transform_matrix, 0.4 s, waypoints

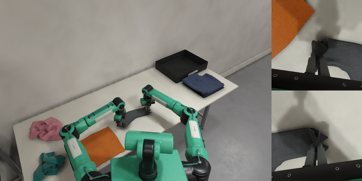R 757 -131 882, 0 0 -100, 10 -99 0, 5. L 624 100 907, 0 0 -100, 88 -48 0, 7. Base. Camera -327 80 2039, 75 -8 -65, -14 -99 -3
right matrix: 0.994 0.105 -0.005 0.757 0.105 -0.994 0.000 -0.131 -0.005 0.000 -1.000 0.882; gripper: 0.005
left matrix: 0.479 0.878 -0.002 0.624 0.878 -0.479 0.004 0.100 0.003 -0.004 -1.000 0.907; gripper: 0.007
base: 0.000 0.000 0.000

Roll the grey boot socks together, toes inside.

right matrix: 0.988 0.157 -0.006 0.738 0.157 -0.988 -0.002 -0.139 -0.006 0.001 -1.000 0.882; gripper: 0.000
left matrix: 0.478 0.878 -0.002 0.597 0.878 -0.478 0.005 0.083 0.003 -0.004 -1.000 0.911; gripper: 0.006
base: 0.000 0.000 0.001
